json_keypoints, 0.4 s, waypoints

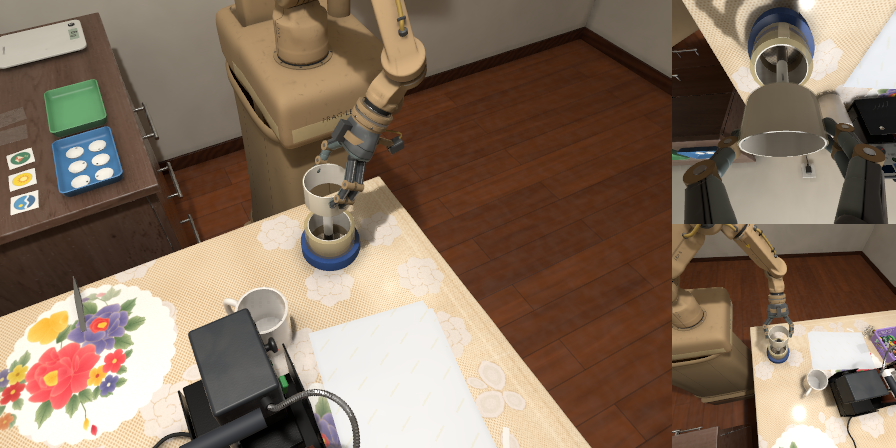R 379 -95 174, -2 -54 -84, 100 -4 0, 74, tips 0 -46 122, 10 43 123, -10 43 123. Camera 883 -314 738, -58 26 -77, 44 90 -2
{"arm": {"points": [381.2, -29.7, 274.6, 331.7, -93.0, 173.8, 425.7, -97.0, 174.1], "thumb": [0.0, -45.8, 122.2], "index": [9.7, 42.7, 123.0], "middle": [-9.7, 42.7, 123.1]}}

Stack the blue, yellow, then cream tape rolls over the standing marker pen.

{"arm": {"points": [382.8, -30.2, 218.0, 340.1, -93.4, 117.4, 418.4, -97.2, 117.2], "thumb": [0.0, -24.8, 121.2], "index": [9.7, 25.8, 122.0], "middle": [-9.7, 24.8, 122.2]}}
